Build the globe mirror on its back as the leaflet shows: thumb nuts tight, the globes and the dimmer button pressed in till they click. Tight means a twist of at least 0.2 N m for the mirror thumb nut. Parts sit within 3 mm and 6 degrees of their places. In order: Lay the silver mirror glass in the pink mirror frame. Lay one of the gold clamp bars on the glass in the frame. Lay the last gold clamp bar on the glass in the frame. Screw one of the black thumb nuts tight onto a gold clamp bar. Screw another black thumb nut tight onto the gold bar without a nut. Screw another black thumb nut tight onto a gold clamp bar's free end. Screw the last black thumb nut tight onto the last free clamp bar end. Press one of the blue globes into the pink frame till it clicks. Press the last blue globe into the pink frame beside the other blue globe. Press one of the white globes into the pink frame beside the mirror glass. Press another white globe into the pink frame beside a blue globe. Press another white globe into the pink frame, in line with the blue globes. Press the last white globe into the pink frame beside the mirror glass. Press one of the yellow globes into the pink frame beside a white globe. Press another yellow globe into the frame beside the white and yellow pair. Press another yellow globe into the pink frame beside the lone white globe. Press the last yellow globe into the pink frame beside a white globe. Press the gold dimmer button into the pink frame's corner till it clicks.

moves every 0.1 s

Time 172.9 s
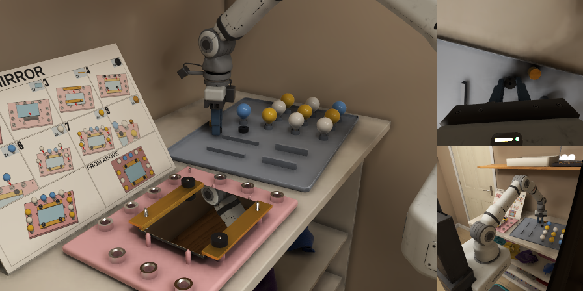C524 R497617527500600500514500599025e554503478

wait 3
R496497493500498500500
R491494485500496500500
R485490474500492500500
R482488466500488500500
R478486459500484500500
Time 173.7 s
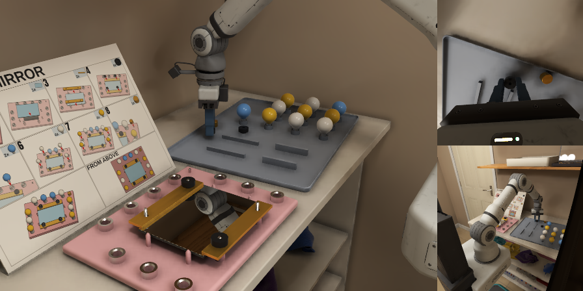C524 R492613518500600500504500600025e552500473

R476484456500482500500
R476484457499481500500
R478485459499481500500
R480486460500480500500
R481486461500480500500
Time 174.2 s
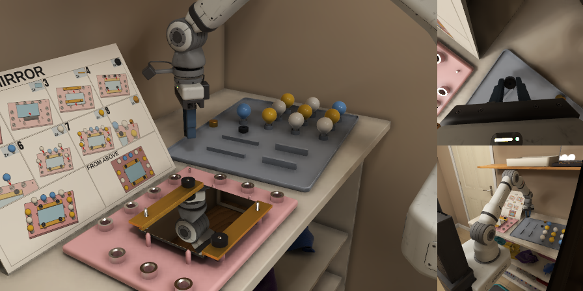C524 R480606497500600500471500596025e548495460

R483486462500480500500
R485487463500481500500
R487488463500481500500
R487487463499481500500
R489487463499480500500
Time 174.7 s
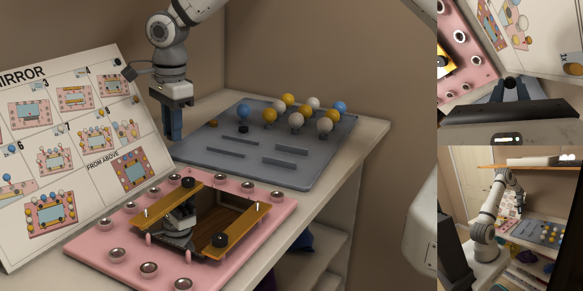C524 R473600479500600501443500582025e547491450

R491487463500480500500
R492487462500481500500
R493487462500481500500
R495488461499481500500
R496487459500480500500
